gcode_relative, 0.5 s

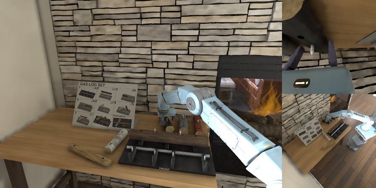R 687 -454 52, 27 -30 -91, 74 67 0, 72. Base. Camera 189 520 615, 52 -78 -33, -84 -55 -2

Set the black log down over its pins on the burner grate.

G91 G1 X3.6 Y-12.0 Z-25.0 A0.0 B0.0 C0.0 S32.7
